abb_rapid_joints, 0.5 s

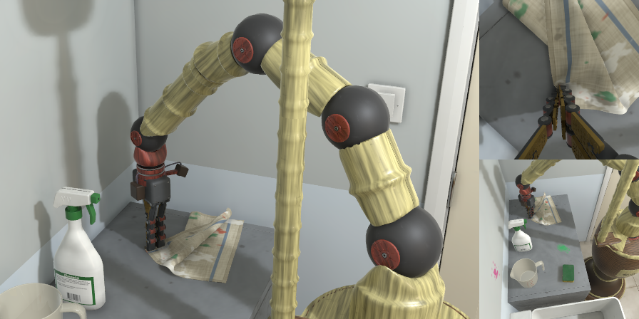R joints -67 32 25 79 0 44 -78, 287 594 20, 0 -1 -100, -57 -82 1, 2. Torso joints 263. Camera -1090 -57 960, 86 28 -43, 32 -95 2
MoveAbsJ [-66.7,31.6,25.4,79.3,-0.1,44.0,-78.3], vmax, fine, tool0;
g_MoveTo 1.6;
Set_torso [262.6];

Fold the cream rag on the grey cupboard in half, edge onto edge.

MoveAbsJ [-66.7,23.3,26.8,85.7,-0.6,39.2,-83.0], vmax, fine, tool0;
g_MoveTo 0.0;
